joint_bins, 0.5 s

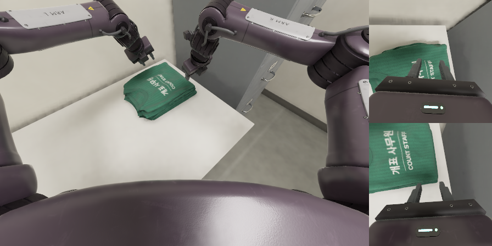R joints 100 22 -92 83 -73 -10 -67, 628 -35 167, 44 13 -89, 57 -80 17, 46. L joints 113 29 -120 73 -49 2 -13, 734 187 172, 58 -8 -81, 38 -86 35, 46. Torso joints 655. Base. Head 0 58. Camera 126 1 551, 52 0 -85, 0 -100 0

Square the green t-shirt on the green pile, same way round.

145 144 125 157 127 140 149 146 162 167 119 179 107 134 129 147 126 128 128 128 128 128
